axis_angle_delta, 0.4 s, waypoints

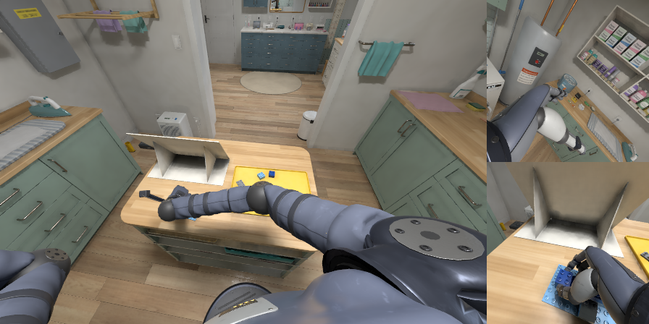R 592 117 43, 31 38 -87, 78 -62 0, 16, tips 18 24 124, 16 65 125, 7 45 63, -10 43 56, -22 41 51. L 413 560 569, 89 35 -29, 38 -93 4, 96, tips 15 12 123, 21 -106 124, 4 -106 125, -13 -107 122, -28 -104 102. Base. Head -23 47. Camera 122 -31 706, 63 -26 -74, -38 -92 0

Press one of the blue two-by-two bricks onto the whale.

right position: 0.0 0.0 0.1; rotation: -0.40 0.89 -0.23 0.5; gripper: 2.3; thumb: 0.0 -0.5 0.0; index: 0.1 0.6 0.0; middle: 0.0 0.0 0.0; ring: 0.0 0.0 0.0; little: 0.0 0.0 0.0
left position: 0.1 0.0 0.0
base: 0.0 0.0 0.0
